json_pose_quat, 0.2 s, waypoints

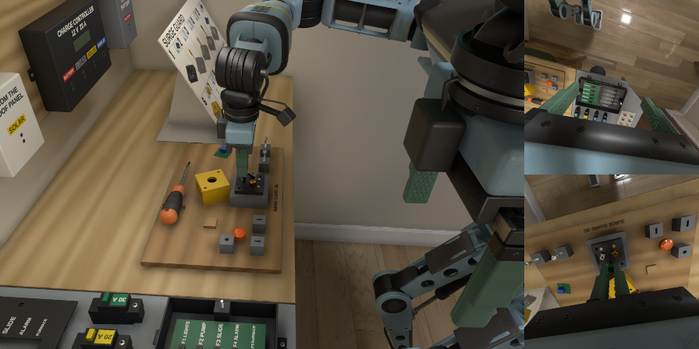R 502 -77 90, -1 0 -100, 5 100 0, 10. L 327 351 351, 0 0 -100, 0 100 0, 110. Base. Camera 468 561 578, -1 -79 -62, -100 -1 2
{"right": {"position": [0.502, -0.077, 0.090], "rotation": [0.004, -0.023, -1.000, -0.002], "gripper": 0.010}, "left": {"position": [0.327, 0.351, 0.351], "rotation": [0.000, 0.000, -1.000, 0.000], "gripper": 0.110}, "base": [0.000, 0.000, 0.000]}

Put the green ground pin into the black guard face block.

{"right": {"position": [0.502, -0.077, 0.085], "rotation": [0.003, -0.023, -1.000, -0.003], "gripper": 0.000}}
